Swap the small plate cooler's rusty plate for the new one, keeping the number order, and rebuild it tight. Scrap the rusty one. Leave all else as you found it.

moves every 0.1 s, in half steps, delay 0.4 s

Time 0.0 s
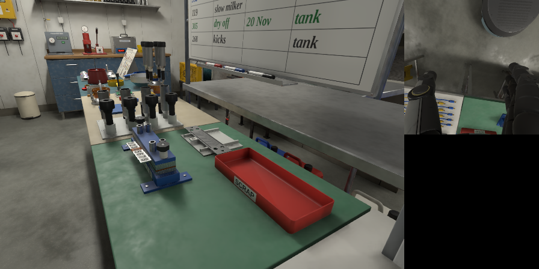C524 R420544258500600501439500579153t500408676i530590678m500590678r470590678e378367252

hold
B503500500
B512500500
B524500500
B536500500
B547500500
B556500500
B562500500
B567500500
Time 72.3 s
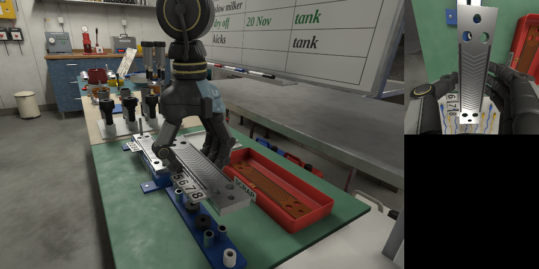C524 R497563353503600503587496549052t500462675i530537678m500537678r470537678e451386351

R431496614e452492589
R431496612
R431496612
R432498608
R437498600
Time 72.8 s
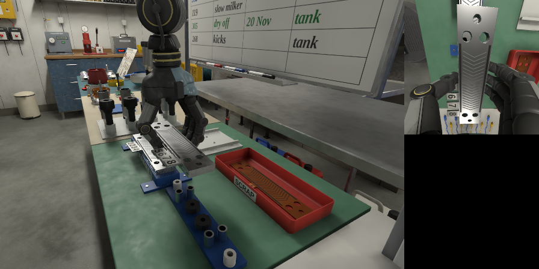C524 R484560375503600502587497549052t500462675i530537678m500537678r470537678e442382369

R447498584
R460498567
R472504547
R482510531
R491516514
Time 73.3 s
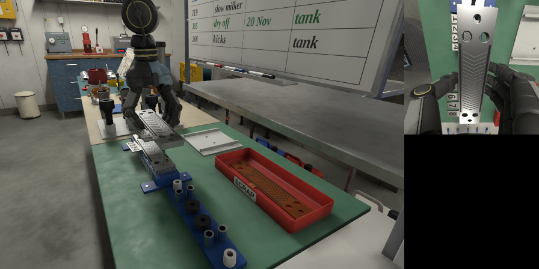C524 R465560405503600502587497549052t500462675i530537678m500537678r470537678e428381391

R497516505
R500510500
hold
hold
hold
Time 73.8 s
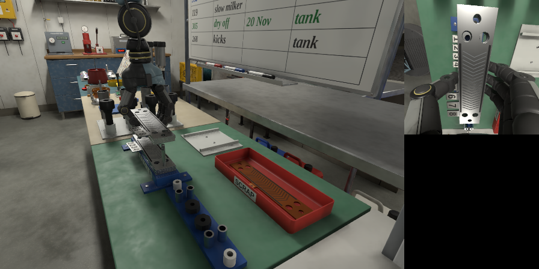C524 R459563415503600502587497549052t500462675i530537678m500537678r470537678e422384400

hold
R500504498
R500510498498500498500
R500514498
R498512502499500496500
R500506500
hold
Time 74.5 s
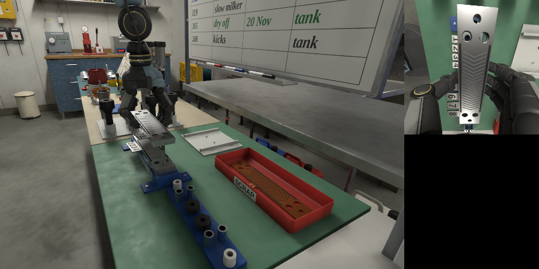C524 R459565415503600502587497549052t500462675i530537678m500537678r470537678e424385399

hold
hold
R500504500
R498508498
R497508497504500491500
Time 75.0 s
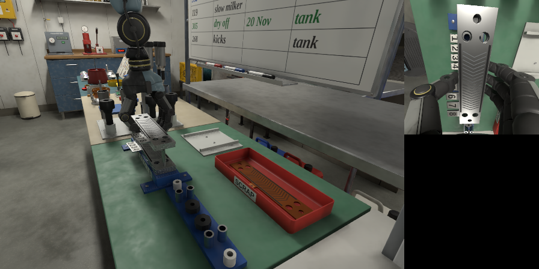C524 R459568415504600501587496549052t500462675i530537678m500537678r470537678e424388401

R495502497509500484500
R495500495510500481500
R495502497507500486500
R496512499505500493500m500481495r500480495
R496518499
R497522497
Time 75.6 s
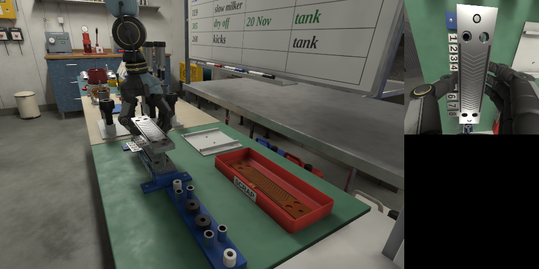C524 R459570414508600503587491549052t500462675i530537678m500537678r470537678e426388399

R498518498
hold
hold
hold
R498502498497500505500
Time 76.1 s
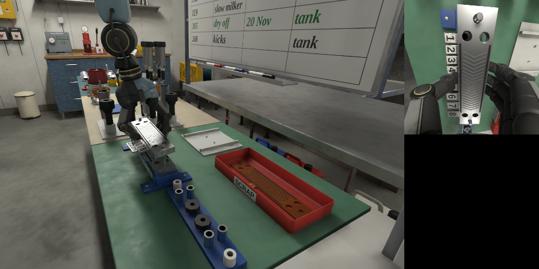C524 R459573414516598508586482548052t500462675i530537678m500537678r470537678e432391395

R500504500492500512500
R500510502489500517500
R503512503489500517500
R502514502492500512500
R500514500t500525493i500486497m500485497r500485496
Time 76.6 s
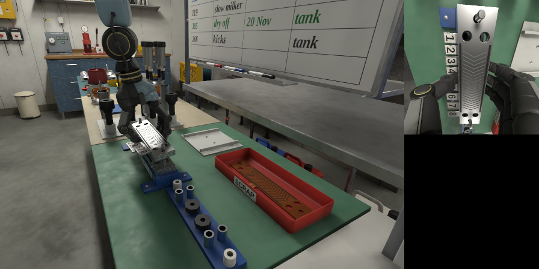C524 R459575414515599507586483548052t500462675i530537678m500537678r470537678e432392395

R500508498t500509498i500495499m500495499r500495499
Rt500499500i500501500m500501500r500501500
R500498500
Ri500501500m500501500r500501500
Rt500499500
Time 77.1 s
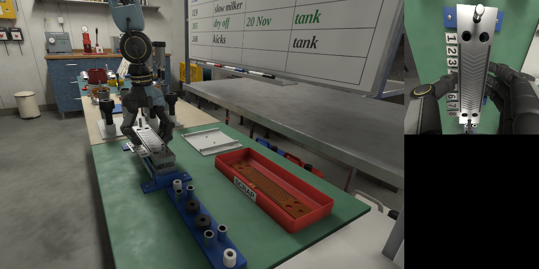C524 R459578415504600501587496549052t500462675i530537678m500537678r470537678e428397403

Rt500498500i500503500m500503500r500503500
Rt500493500i500507500m500507500r500507500
Rt500490501i500508500m500508500r500508500
Rt500489501i500505500m500505500r500505500
Rt500490501
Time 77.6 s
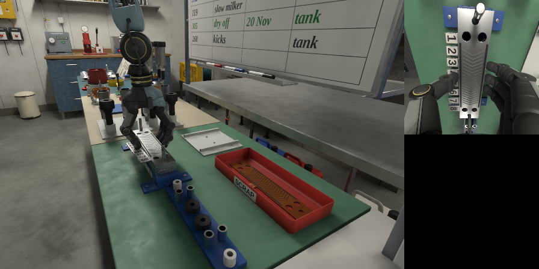C524 R459579414504600501587496549056t500460675i530539678m500539678r470539678e428397403

Rt500492500
hold
hold
Rt500498500
Rt500500501
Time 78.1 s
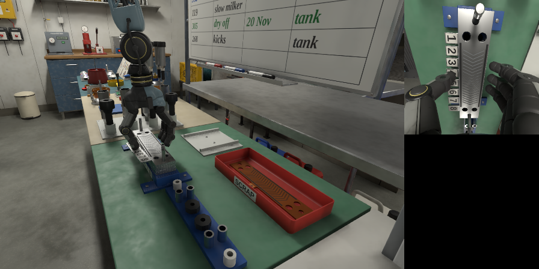C524 R459579414504600501587496549071t500452676i530546678m500546678r470546678e428397403

Rt500501501
R500498500t500498501i500504500m500504500r500504500
R500488500t500494500i500507500m500507500r500508500
R500470500t500491500i500510500m500510500r500510500
R500440500t500491500i500511500m500511500r500511500
R501422496t500491500i500511500m500512500r500511500e465434491
R509430486500496500500t500490500i500511500m500512500r500511500e476440483
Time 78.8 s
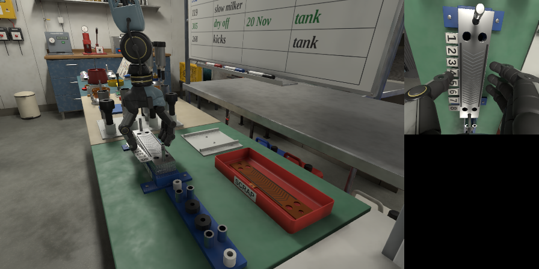C524 R459578414504600501587496549079t500446676i530548678m500548678r470548678e428397403

R518452469500488500500t500489500i500511500m500511500r500511500e497460470
R533478445498474502500t500487500i500512500m500511500r500511500
R546494424498460502500t500488500i500512500m500511500r500511500
R555504410498444502500t500488499i500511499m500511499r500511499
R560506400498434500500t500489499i500511499m500511499r500511499
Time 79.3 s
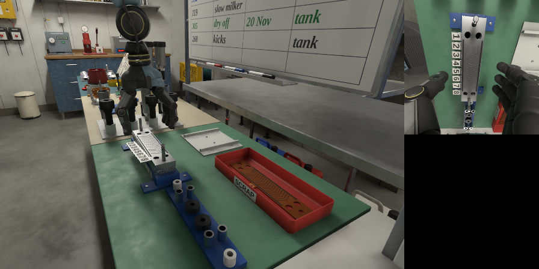C524 R460563413505600501586495551110t500433676i530565678m500566679r470565679e422385401

R561506398498426500500t500489500i500510500m500510500r500511500
R560506400498422502500t500494501i500508500m500508500r500508500
R561506398498420502500t500495500
R561506398498420502500
R563506396498422500500
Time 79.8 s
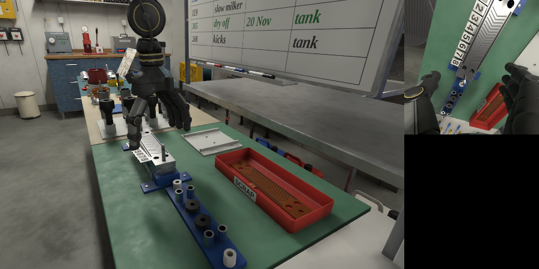C524 R471562394503600501560497580141t500417676i530581678m500581678r470581678e435382382

R562508394498424500500
R560510400498432500500
R555512410498446500500e528524414
R540528433498466500500
R525546457498482500500
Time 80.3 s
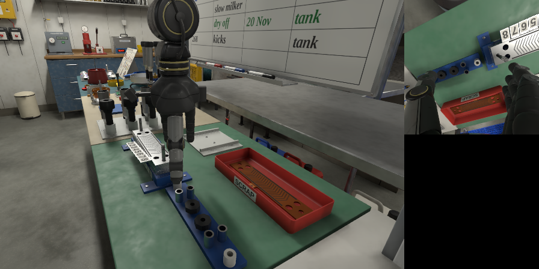C524 R487564368501600502493498600153t500409676i530589678m500589678r470589678e450385352

R514550478500492500500
R506540490
R500524498
hold
R500502502
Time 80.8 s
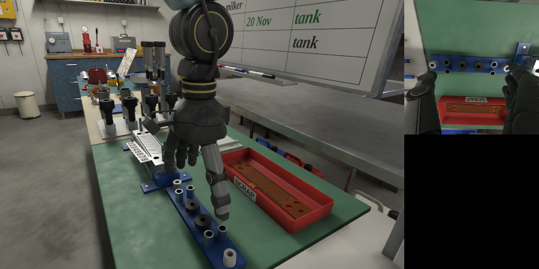C524 R499570348499600500452499588153t500408676i530589678m500589678r470589678e458394332

hold
hold
hold
R498512500
R498526500
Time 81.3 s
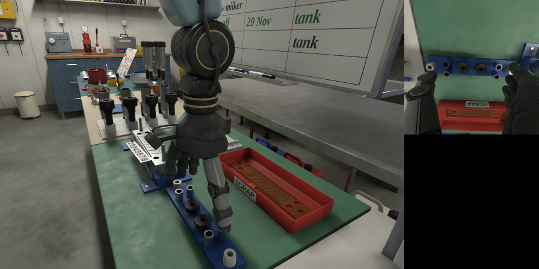C524 R500576347499600501451499587153t500408676i530589678m500589678r470589678e460399331

R498544502
R500552502
R498548500
R500532500
R500516500
hold
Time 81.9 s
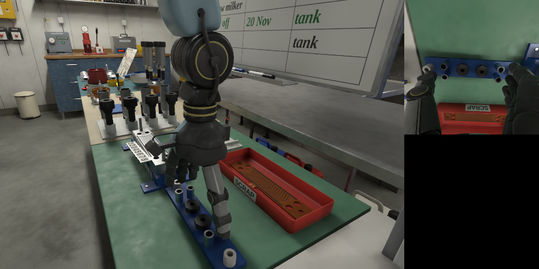C524 R500581347500600501451499587153t500408676i530589678m500589678r470589678e462403332

hold
Rt500502500i500498500m500498500r500498500
Rt500505500i500494500m500494500r500495500
Rt500508500i500491500m500492500r500492500
Rt500505500i500490500r500491500
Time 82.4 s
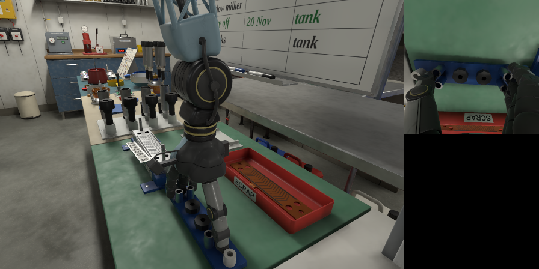C524 R500588347499600501451499587153t500408676i530589678m500589678r470589678e464410333

Rt500505502i500498501m500497501r500498501
Rt500519506i500493503m500490503r500493503
Rt500535507i500486504m500483505r500486504
Rt500538506i500481504m500480505r500482504
Rt500538504i500480503m500479504r500481503
hold
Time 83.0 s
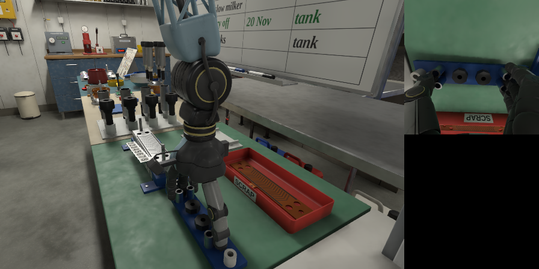C524 R500588347500600501452499587148t500413675i530581678m500583678r470582678e464410333

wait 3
R498488500
R498474500
R500444500
R502418500
R502388500
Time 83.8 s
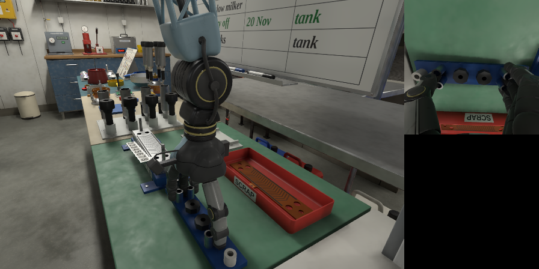C524 R500588347500600501452499588141t500418677i530579679m500582678r470580679e464410333

R498378502
R496388509
R488414519
R478440538
R467460555
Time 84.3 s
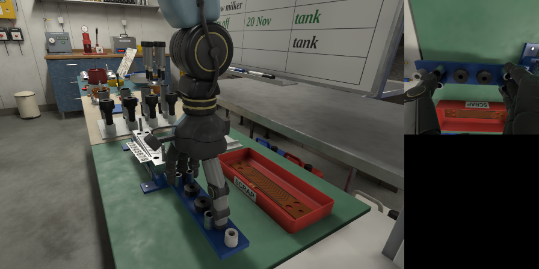C524 R500573347500600501451499587141t500418677i530579679m500582678r470580679e459396331

R454478578e476476573
R443490595498500500500e474482592
R436496609
R432496610
R433494612
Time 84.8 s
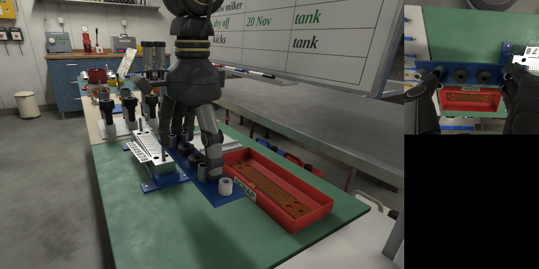C524 R497554353500600501451499587141t500418677i530579679m500582678r470580679e450379333

R433494612
R433494612
R434496607
R440496598502500500500
R449496583
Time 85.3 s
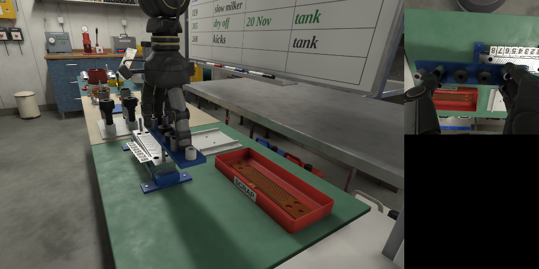C524 R480553381500600500452500588141t500418677i530579679m500582678r470580679e443376358

R462502560
R476508538
R490516519
R497516507
R500512500
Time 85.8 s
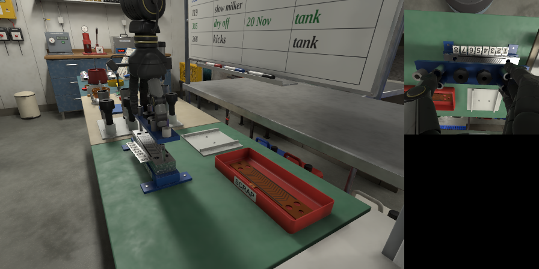C524 R464553407500600500452500588141t500418677i530579679m500582678r470580679e433375378

hold
R500496500
hold
hold
hold
